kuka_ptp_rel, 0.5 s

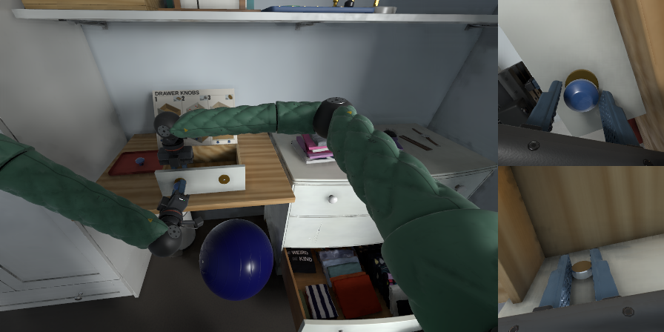R joints 92 21 -95 95 -89 85 82, 778 67 68, 0 0 -100, -14 -99 0, 22. L joints 108 25 -144 130 -15 -94 -173, 717 77 66, 99 -15 0, 9 61 -79, 44. Torso joints 605. Base. Camera 150 -22 533, 78 -22 -58, -27 -96 0

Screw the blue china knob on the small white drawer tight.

R: GRIP(0.0)
L: PTP_REL {A1 -5.53, A2 5.87, A3 6.87, A4 0.00, A5 -3.58, A6 2.33, A7 15.24}
L: GRIP(46.0)
